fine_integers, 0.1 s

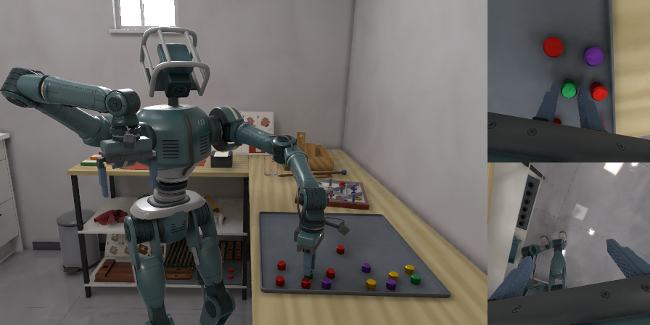R 383 -291 291, 0 0 -100, 0 -100 0, 110. L 619 120 37, 0 0 -100, 46 -89 0, 29. Base. Camera 1216 -552 583, -78 57 -26, 59 81 1
38252,-29092,29130,-31408,0,-1,11000,61913,11974,3672,30506,7399,-26,2887,0,0,0

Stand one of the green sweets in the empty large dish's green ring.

38246,-29094,29136,-31411,0,-1,11000,61937,11974,3298,30501,7399,-8,2587,1,-12,0
